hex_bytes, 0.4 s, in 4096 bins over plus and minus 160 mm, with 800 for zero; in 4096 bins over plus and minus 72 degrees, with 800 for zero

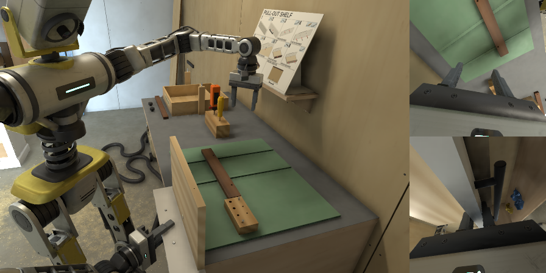R -90 603 538, 67 -1 74, 1 100 0, 18. L 152 348 890, 0 100 0, -89 0 45, 66. Base. Camera 1431, 1 48 88, 100 -2 0

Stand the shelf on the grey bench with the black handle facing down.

8008177FE7E2800811A2680080080080080080066E800800800
